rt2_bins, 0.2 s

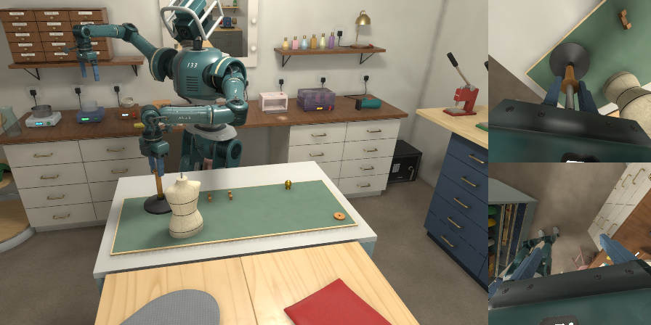R 343 -439 347, 0 0 -100, 0 -100 0, 110. L 532 298 152, 0 0 -100, 2 100 0, 31. Base. Camera 1153 1212 730, -69 -57 -45, -64 77 0

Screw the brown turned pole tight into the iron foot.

0 128 128 128 128 128 128 0 128 128 128 128 128 114 255 128 128 128
